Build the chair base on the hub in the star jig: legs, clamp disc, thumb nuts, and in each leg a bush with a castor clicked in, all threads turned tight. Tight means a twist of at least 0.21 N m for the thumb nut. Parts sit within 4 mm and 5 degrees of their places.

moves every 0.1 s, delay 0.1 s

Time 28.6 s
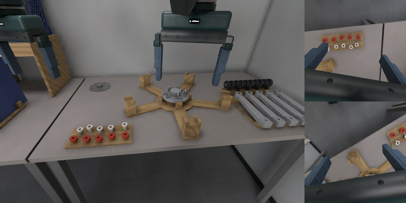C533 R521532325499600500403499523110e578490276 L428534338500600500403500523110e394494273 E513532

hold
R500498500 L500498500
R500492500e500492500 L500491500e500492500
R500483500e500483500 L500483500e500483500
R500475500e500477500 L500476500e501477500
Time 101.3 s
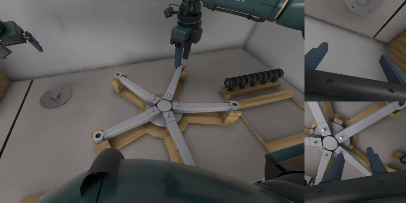C549 R530575366500600500562500579048e590525322 L381571374479585549408500461110e387531272 E485549

hold
hold
L500500500
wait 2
L501513500500500500460
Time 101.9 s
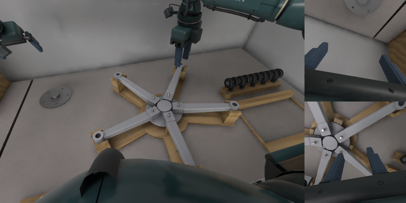C549 R530575366500600500562500579048e590525322 L381571374479585549408500461110e387531272 E485549

L502528500500500500460
L502544499500500500460
L501552499500501500460
L501558499e501523500
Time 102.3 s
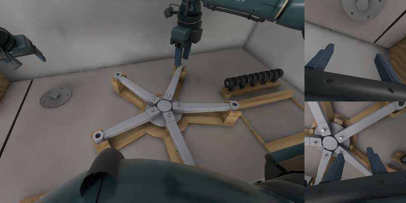C549 R530575366500600500562500579048e590525322 L382584374479585549408500461082e387536272 E485549

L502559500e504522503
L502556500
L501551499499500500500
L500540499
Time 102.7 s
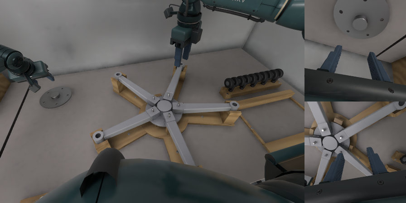C549 R530576366500600499562500579048e590525322 L382608374480585549408500461056e388546273 E485549

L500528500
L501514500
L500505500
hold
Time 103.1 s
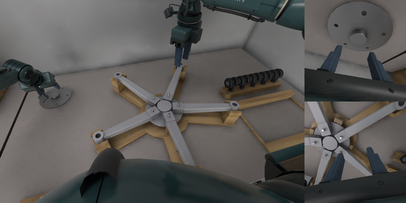C549 R530575366500600500562500579048e590525322 L383618374480585548408500461056e391552275 E485549

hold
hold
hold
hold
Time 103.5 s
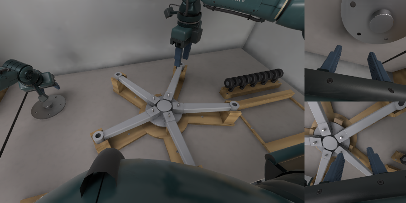C549 R530575366500600500562500579048e590525322 L382618374480585548408500461056e391552275 E485549

L499491492497499499500
L498485483493499497500
L495488469487497494500
L494498461482496492500
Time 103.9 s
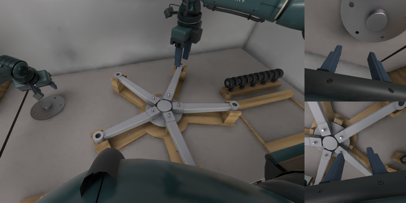C549 R530575366500600500562500579048e590525322 L382614369481589542408500460056e389550273 E485549

L495508468485497493500e495496495
L498513482492499496500
L500510493
L500504498
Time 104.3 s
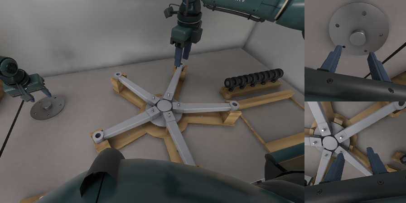C549 R530575366500600499562500579048e590525322 L380617358488596526410500457056e386548270 E485549

hold
L500500500499500500500
hold
L500500501
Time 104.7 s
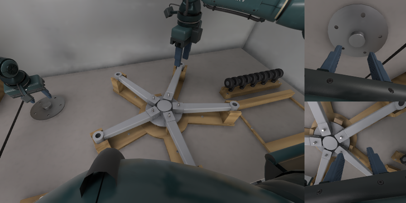C549 R530575366500600500562500579048e590525322 L380617358488596525410500457056e386549270 E485549

hold
hold
L500508499
L500516497
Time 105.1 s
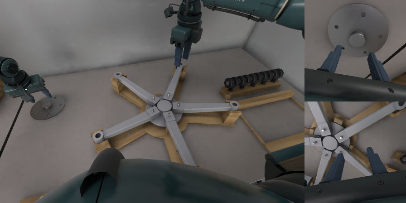C549 R530575366500600500562500579048e590525322 L380618358488596525410500457056e387549271 E485549

L500521497
L499519499
L500517500
L500514500500499500500
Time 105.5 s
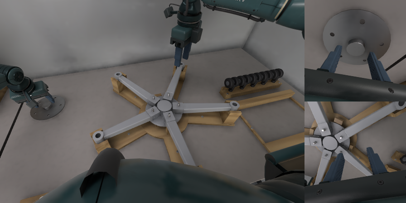C549 R530575366500600500562500579048e590525322 L380626357488596525410500457056e388552271 E485549

L500509500
hold
hold
L500500500500500500472
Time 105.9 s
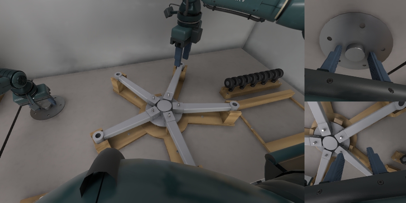C549 R530575366500600500562500579048e590525322 L380629357488596525410500457056e389554271 E485549

hold
hold
hold
hold
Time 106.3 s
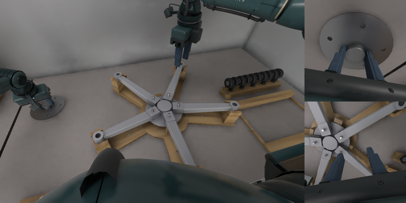C549 R530575366500600500562500579048e590525322 L380629357488596525410500457039e389554271 E485549

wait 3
L500488500
L501473499
L504455495e486476489
L510447485e481471482
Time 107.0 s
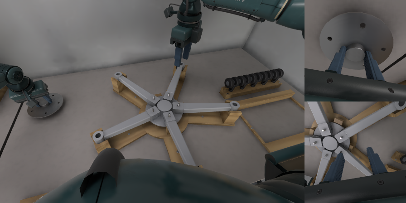C549 R530575366500600499562500579048e590525322 L381622357488596525410500457039e388552270 E485549

L517450472
L523461460500501499500
L527471453
L529475451
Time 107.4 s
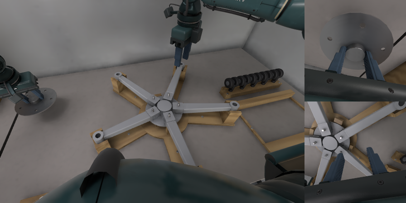C549 R530575366500600499562500579048e590525322 L388604344488596526410500457039e379542259 E485549

L529478452
L528479455e489491470
L523482463e492491477
L517487473
